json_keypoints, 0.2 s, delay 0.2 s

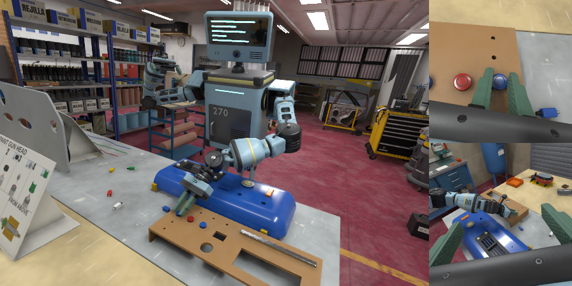R 345 -220 452, 57 77 -29, 81 -58 5, 110. L 670 131 17, 75 -16 -65, -21 -98 0, 21. Base. Camera 1153 510 479, -83 -46 -33, -50 86 8
{"right": {"points": [276.7, -312.6, 486.7, 291.9, -182.5, 448.1, 397.6, -257.8, 454.9]}, "left": {"points": [580.1, 149.7, 94.5, 665.5, 110.6, 17.1, 674.0, 150.9, 17.0]}, "base": [0.0, 0.0, 0.000]}

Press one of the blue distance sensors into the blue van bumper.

{"right": {"points": [276.7, -312.4, 486.7, 291.9, -182.4, 448.2, 397.6, -257.7, 454.9]}, "left": {"points": [580.7, 149.1, 120.3, 668.3, 120.3, 42.8, 672.4, 139.8, 42.8]}, "base": [0.0, 0.2, 0.000]}
